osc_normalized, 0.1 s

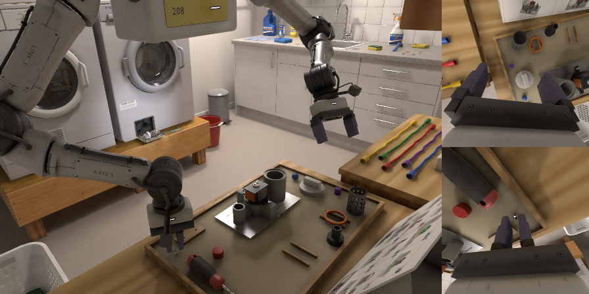R 261 -270 54, 0 0 -100, -48 -87 0, 16. L 388 230 192, 54 -25 -80, -42 -91 0, 94. Base. Camera 761 -579 570, -65 62 -43, 70 71 -4

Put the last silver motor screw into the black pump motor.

[0.001, 0.000, -0.052, 0.000, 0.000, 0.000, 0.67, 0.000, 0.000, 0.000, 0.000, 0.000, 0.000, -1.00, 0.000, 0.000, 0.000]
